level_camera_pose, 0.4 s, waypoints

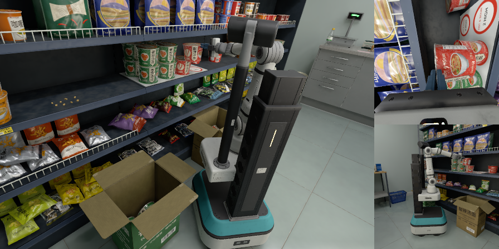R 124 270 1461, -74 8 67, 5 100 -5, 3. Base. Camera 1330, 4 52 85, 100 -8 0
R531567615426508567505600495003 B500500500

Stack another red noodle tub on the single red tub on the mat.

R525568627413505550504600497000
